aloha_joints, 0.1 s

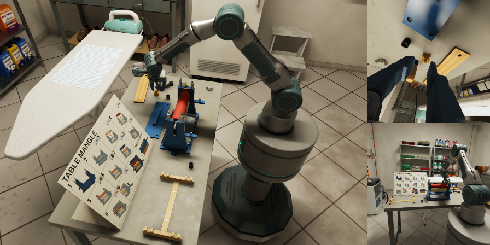R joints 1 39 92 -36 45 97, 667 -112 81, 15 -41 -90, 96 29 3, 32. Torso joints 86. Base. Camera 320 943 919, 12 -70 -71, -98 -19 2
[0.016, 0.681, 1.604, -0.624, 0.779, 1.699, 0.36, 0.086, 0.000, 0.000, 0.000]

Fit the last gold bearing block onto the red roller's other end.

[0.002, 0.704, 1.587, -0.647, 0.787, 1.668, 0.36, 0.086, 0.000, 0.000, 0.000]
